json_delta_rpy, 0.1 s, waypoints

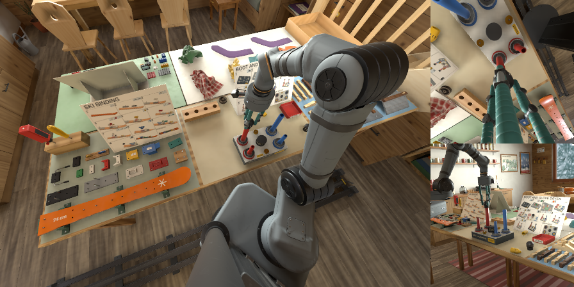R 404 306 243, 0 1 -100, -46 -89 0, 44. Base. Camera -10 205 828, 35 25 -90, 58 -81 0

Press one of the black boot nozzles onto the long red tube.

{"arm": {"position": {"x": -0.5, "y": 0.3, "z": 1.0}, "rotation": {"roll": -0.3, "pitch": -0.1, "yaw": 0.5}, "grip": 0.24}, "base": {"forward": -0.2, "left": 0.1, "turn_left": 0.0}}
